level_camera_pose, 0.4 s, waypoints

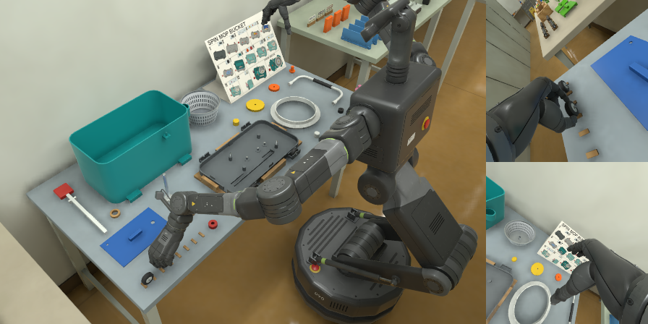R 125 721 1433, 0 100 0, -75 0 66, 96, tips 15 -12 123, 21 106 124, 4 106 125, -13 107 122, -28 104 102. L -243 1112 679, 0 100 0, 65 0 76, 21, tips 15 -20 124, 15 -68 125, 7 -44 66, -10 -40 59, -21 -40 53. Base. Camera 1848, 0 71 71, 100 0 0
R531680608500600500425500566096t500500500i500500500m500500500r500500500l500500500 L439778420500600500565500576021t500500500i500500500m500500500r500500500l500500500 B500500500

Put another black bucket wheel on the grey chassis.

L445767432500600500565500576006t501487498i502511497m500500497r500499499l500499498
